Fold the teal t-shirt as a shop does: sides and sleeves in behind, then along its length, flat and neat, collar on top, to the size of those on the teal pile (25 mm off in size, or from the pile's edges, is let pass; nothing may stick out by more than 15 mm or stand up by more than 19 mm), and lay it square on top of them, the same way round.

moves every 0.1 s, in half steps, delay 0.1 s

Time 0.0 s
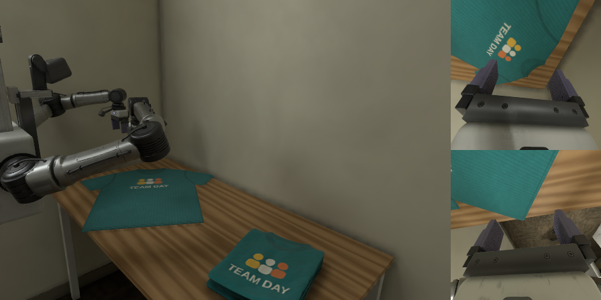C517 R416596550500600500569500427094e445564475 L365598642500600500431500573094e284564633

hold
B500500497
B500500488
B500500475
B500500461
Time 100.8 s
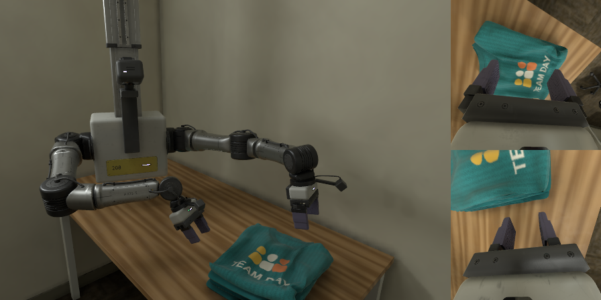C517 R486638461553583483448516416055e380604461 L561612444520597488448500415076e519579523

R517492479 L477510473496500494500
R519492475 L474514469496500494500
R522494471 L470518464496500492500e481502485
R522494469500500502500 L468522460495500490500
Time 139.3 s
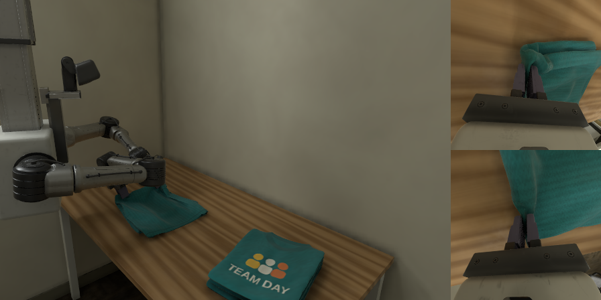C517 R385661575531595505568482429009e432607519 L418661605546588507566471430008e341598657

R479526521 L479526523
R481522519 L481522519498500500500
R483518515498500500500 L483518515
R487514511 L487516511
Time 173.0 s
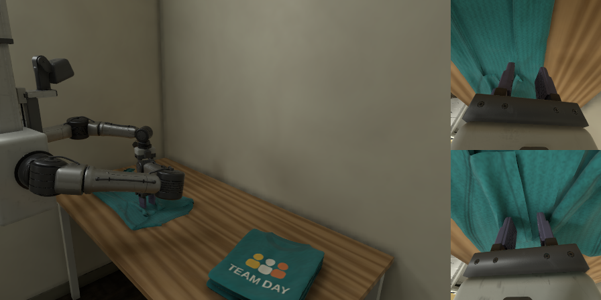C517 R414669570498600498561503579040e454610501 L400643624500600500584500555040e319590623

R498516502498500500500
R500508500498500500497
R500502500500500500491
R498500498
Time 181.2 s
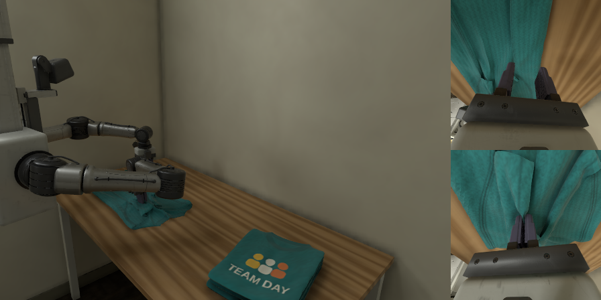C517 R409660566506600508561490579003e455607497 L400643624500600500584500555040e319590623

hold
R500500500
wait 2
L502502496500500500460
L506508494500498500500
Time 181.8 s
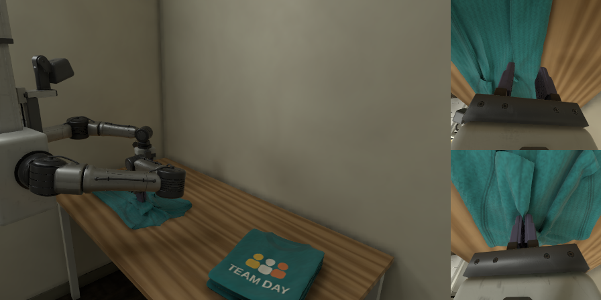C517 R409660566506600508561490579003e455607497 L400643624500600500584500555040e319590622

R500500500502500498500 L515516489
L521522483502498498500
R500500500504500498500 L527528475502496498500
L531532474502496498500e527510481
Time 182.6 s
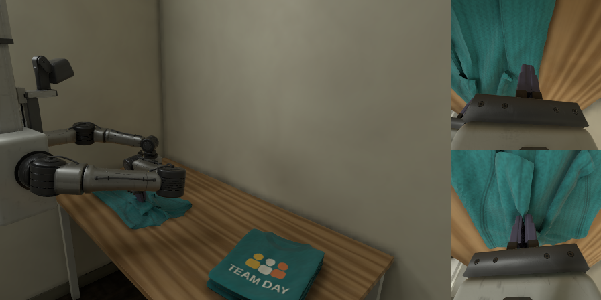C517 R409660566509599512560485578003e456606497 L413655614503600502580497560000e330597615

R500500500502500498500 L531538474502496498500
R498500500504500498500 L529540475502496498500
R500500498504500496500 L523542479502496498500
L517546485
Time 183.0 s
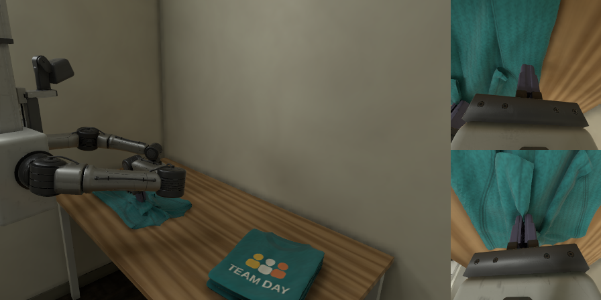C517 R409660566511598514560482578003e456606497 L418663609503600503579496562000e336602610

R498500500502500498500 L510542493
R498500502504500498500 L504538496
L500526500
L500518500
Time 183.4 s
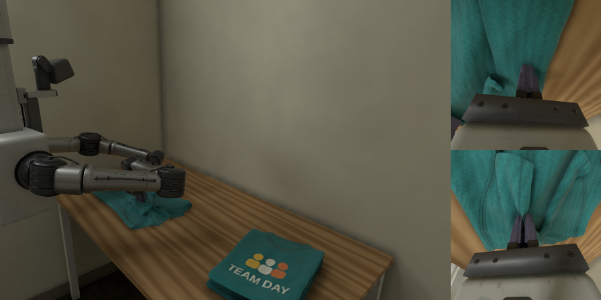C517 R409660566512598516560480578003e456606496 L419671608504600503578495562000e337607607

hold
L500504500
hold
hold
R500500500500500500509
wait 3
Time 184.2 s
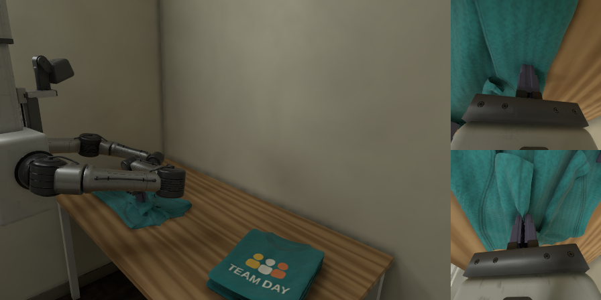C517 R409660566512598516560480578004e456606496 L419671608504600503578495562000e338608607

hold
R500498498500500500509
hold
R500500500
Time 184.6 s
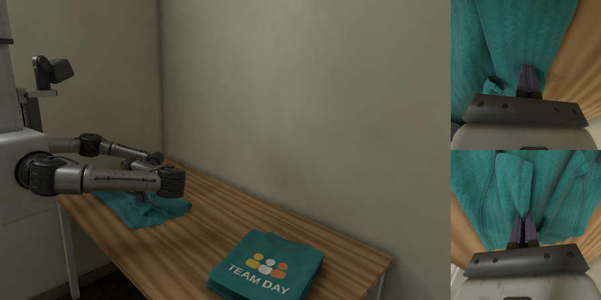C517 R409660566512598516560480578004e456606496 L419671608504600503578495562000e338608607

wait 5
L500504502
R498498498 L502504504
R496498498 L502504506
R496498498 L504504508
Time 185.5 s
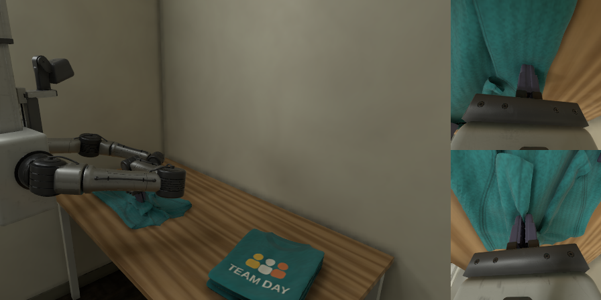C517 R408660566512598516560480578004e456606496 L419671609504600503578495562000e338608607

R496498500 L505504510
R496498500 L505504510
R496498498 L505504510
R494498498 L503504512
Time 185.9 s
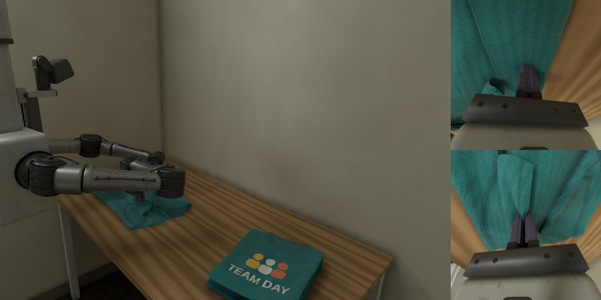C517 R408659565512598516560480578004e456606497 L421671611504600503578495562000e339608605

R496498498 L503504510
R496498498 L503504512
R496496498 L505504512
R494496500 L505504510
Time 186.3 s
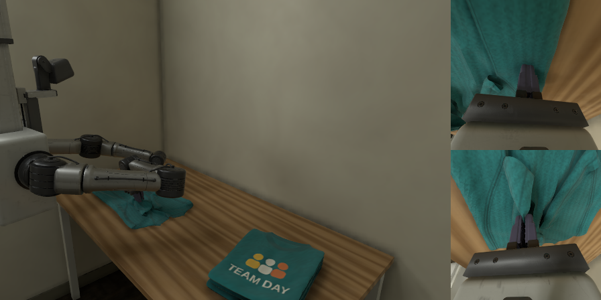C517 R407659565512598516560480578004e456606497 L422671613504600503578495562000e340608604

R496498500 L504504506
L502504506
hold
hold
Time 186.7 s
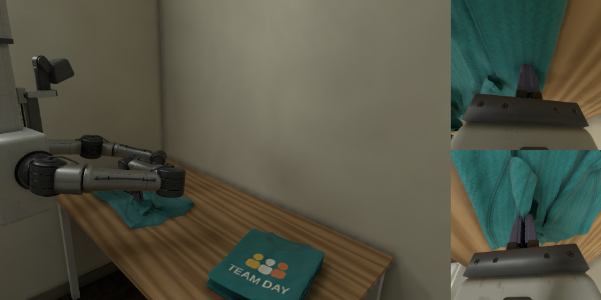C517 R406659565512598516560480578004e456606497 L422671614504600503578495562000e341609603

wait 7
R496498500500500500505
R494496500
hold
hold
hold
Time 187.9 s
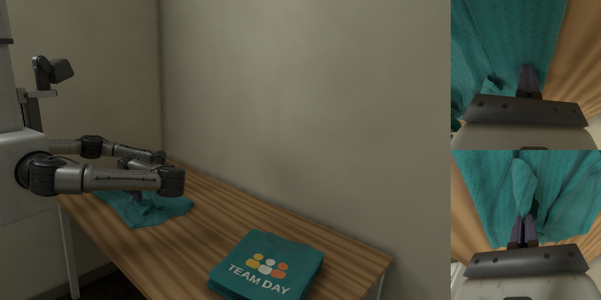C517 R406658565512598516560480578003e455606498 L422671614504600503578495562000e341609603

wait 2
R498498498 L500500502
R492498494 L500494500
R484494491502498498500 L500486498498502502500
R477492489 L500476496498504502540e502480502
R473490487502498498500 L503466490498504504500
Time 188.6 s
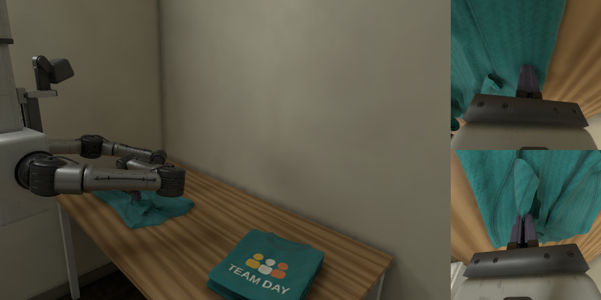C517 R403657563513598517559479578003e455606498 L422669614503600502579496561000e341607603

R475492487502496498500 L503462486498506504500
R475492487502496498500 L503466476496508504500
R473492485502496498500 L503474472498508504500
R473490487 L504482466498508504500
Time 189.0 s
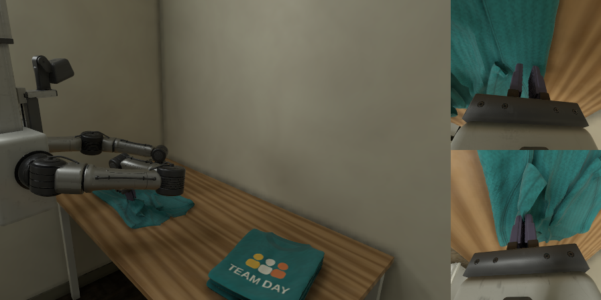C517 R398655561513597518557477579003e455605500 L423662610500600500582499557024e342603603

R475492487502498498500 L504488460498510502500
R482494491 L504494454500512500500
R488496493502498500500 L504498452500512502500
L504502452498510502500
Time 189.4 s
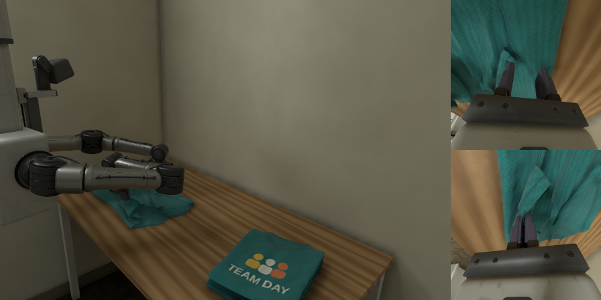C517 R393654558514597520556476579003e454605502 L424660601499600500586501551040e344602602

R498500498 L507502450498510502500
L507500450500510502500
L504500452500512502500e511492487
L504500460498510500500
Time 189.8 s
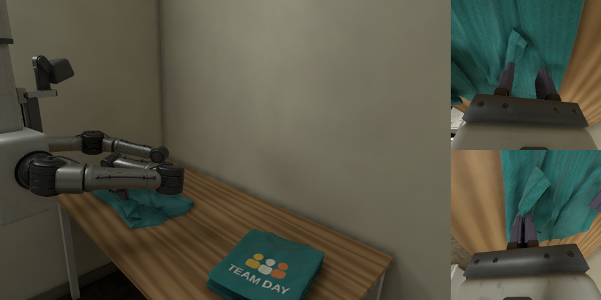C517 R393654558514597520555475580003e454606502 L425660591498600499590502544040e346602599

L504500468498506500500
L501500478500504500500
L501500486
L500500494500502500500
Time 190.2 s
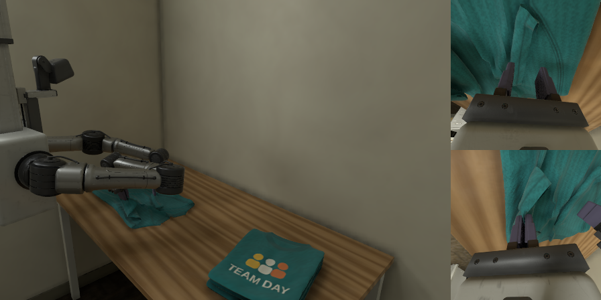C517 R393654558514597520555475580003e454606502 L425660585498600499592503540040e347601598

hold
L500500502
hold
hold
hold
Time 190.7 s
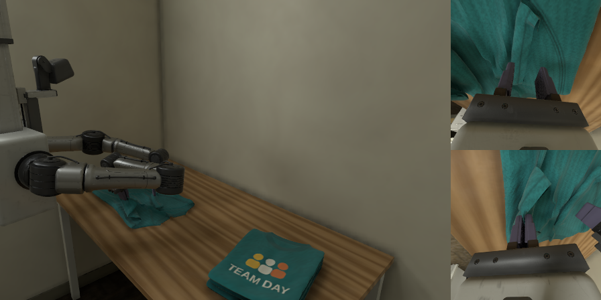C517 R393654558514597520555475580003e454606502 L426660585498600499592503539040e347601598

L500506500
L500512500
L500522498
L500530500
L498534500
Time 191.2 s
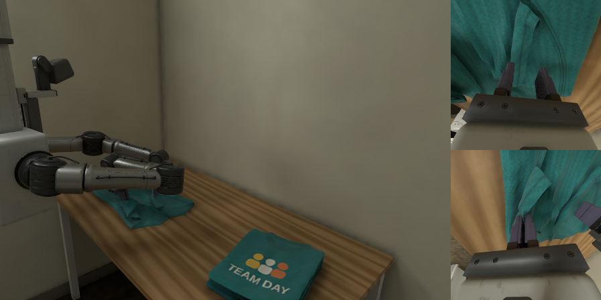C517 R393654558514597520555475580003e454606502 L426664585497600499592503539040e347604597

L498532500
L500524498
L500516500
L500508500
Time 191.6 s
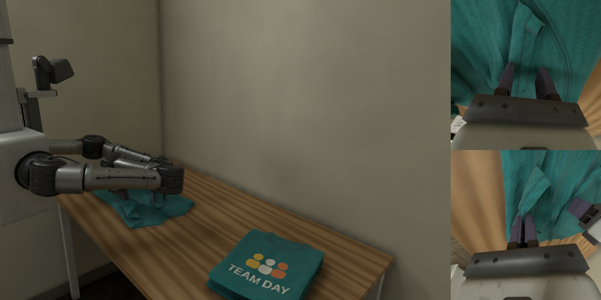C517 R393654558514597520555475580003e454606502 L425669584497600499592503540040e347607596

L500504500500500500496
L498500498
L494500498
L492500498500500500496
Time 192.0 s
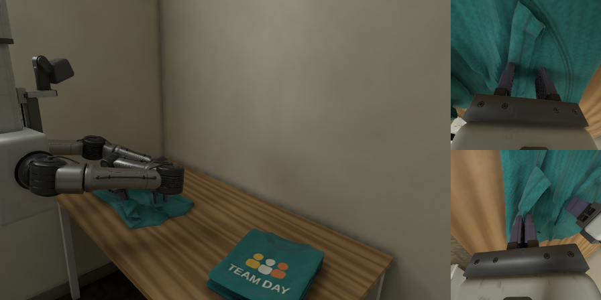C517 R393654558514597520555475580003e454606502 L425670584497600499592503539036e347607596

L492500498500500500496
L492500498500500500496
L492500496500500500496
L492500496500500500496
